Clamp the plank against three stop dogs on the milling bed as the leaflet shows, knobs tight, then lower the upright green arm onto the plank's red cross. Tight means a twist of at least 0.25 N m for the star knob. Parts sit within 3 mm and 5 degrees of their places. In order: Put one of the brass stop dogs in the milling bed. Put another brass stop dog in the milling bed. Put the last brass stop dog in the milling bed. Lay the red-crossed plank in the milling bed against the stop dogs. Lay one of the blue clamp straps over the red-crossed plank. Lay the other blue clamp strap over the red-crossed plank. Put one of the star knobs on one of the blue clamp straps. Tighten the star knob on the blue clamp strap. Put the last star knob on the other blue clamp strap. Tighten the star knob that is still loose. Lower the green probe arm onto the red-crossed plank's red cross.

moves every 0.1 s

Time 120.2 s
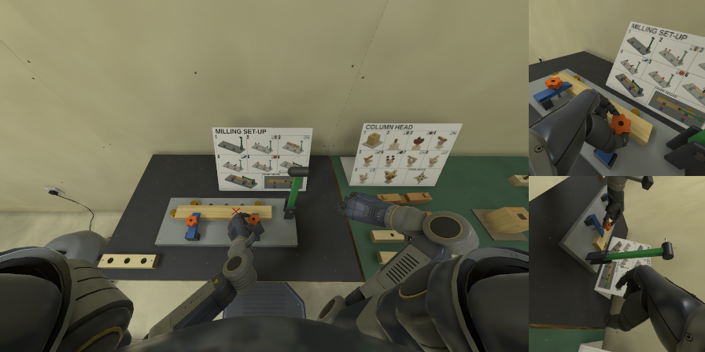C554 R567627310516582555404500527036t515511624i515582626m506543574r490540566l479539559e543630239 L488655313546572552575500434023t515482624i515432626m506455563r490458556l478458551e427622216 E500554

L500507499
L500506499
L500504500
hold
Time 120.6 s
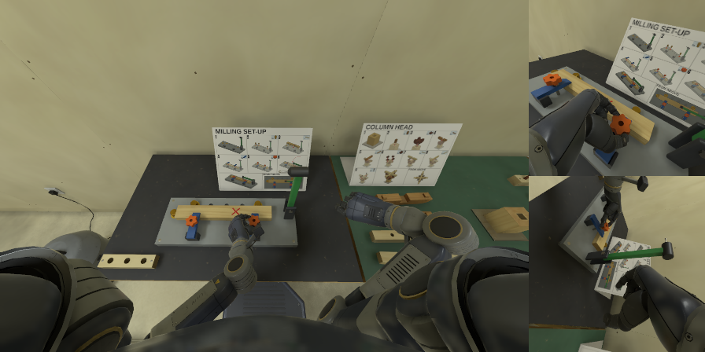C554 R567627310516582555404500527036t515511624i515582626m506543574r490540566l479539559e543630238 L488659313546572553576500434023t515482624i515432626m506455563r490458556l478458551e427623216 E500554

hold
L499501499t501488498i502512497r500499499
Lt500496499i500504499r500499500
Lt500501500i500499500r500501500
L500501499500500501500t500502500i500498500r500501500
L501500499497502504500t500503500i500497500
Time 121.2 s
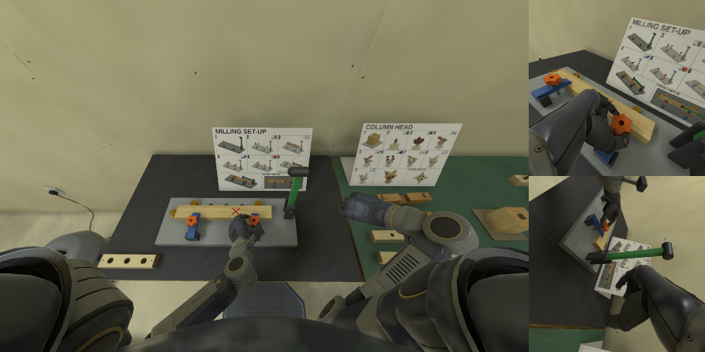C554 R567627310516582555404500527036t515511624i515582626m506543574r490540566l479539559e543630239 L488659313545572553576500434026t516484624i515431626m506455563r490458556l478458551e427623216 E500554

L501498500494503509500t499504500i500496500
L502498501490504514500t499508500i500486500m500501505r500500503l500501501
L504498501487506519500t500505500i500488500m500501506r500501504l501502505
L504498501486507522500t500502500i500492500m500500507r500501508l500501504
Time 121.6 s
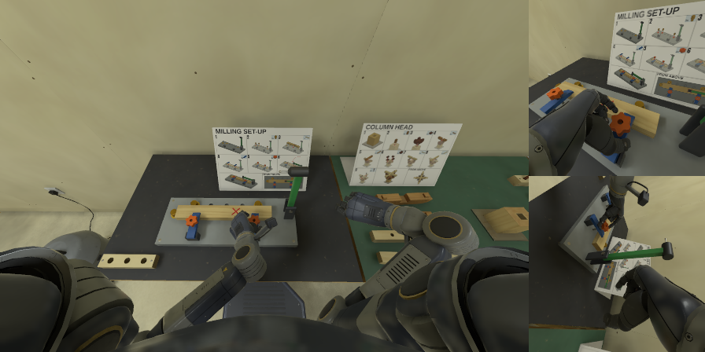C554 R567626310516582555404500527036t515511624i515582626m506543574r490540566l479539559e543630239 L488659313528589536569507428038t515490624i515418626m506456568r490459560l479460554e431626224 E500554

L504499501487506523500t500499500m500500506l500501503
L504499501488506523500m500500505l500500502
L504499501489506522500t500499500r500500502
L503500500491505518500m500500502l500500502
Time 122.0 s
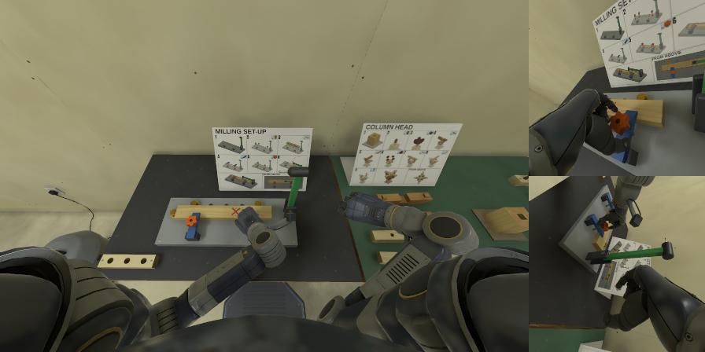C554 R567627310516582555404500527036t515511624i515582626m506543574r490540566l479539559e543630238 L489659313502598520560515421037t515489624i515418626m506456573r490459565l478460556e439630239 E500554

L503500498494504513500r500500501l500500502
L502500492497502506500
L504499487l500500502
L510499493500500500500
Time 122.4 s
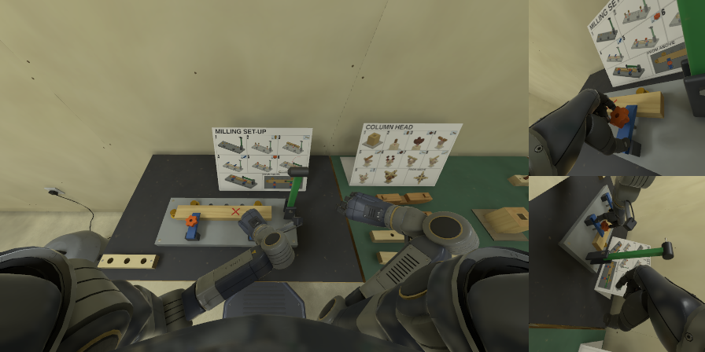C554 R567627310516582555404500527036t515511624i515582626m506543574r490540566l479539559e543630238 L490659310490598515555517418039t515489624i515414626m506456574r490459566l478460559e442631244 E500554

L517500502
L522500500i501505500l501501501
L522499492i501508500
L515500484i501511500
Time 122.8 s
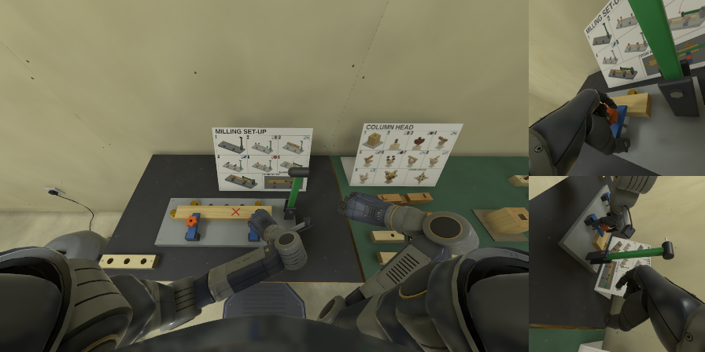C554 R567627310516582555404500527036t515511624i515582626m506543574r490540566l479539559e543630238 L498659308490598515555518418041t515489624i516410625m506456574r490459566l479461560e446631250 E500554

L506500477i500513499
L494500476i499512499
L483500479i498507499
L477501488i498500500
